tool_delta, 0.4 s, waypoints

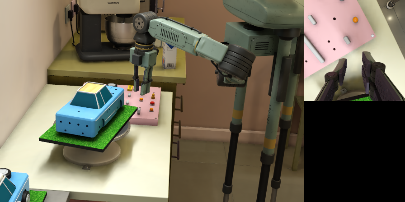R -10 664 1724, -3 100 0, 82 3 -57, 27. Base. Camera 1662, 2 38 92, 100 -5 0

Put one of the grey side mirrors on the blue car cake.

R522480526498500465500 B500500500
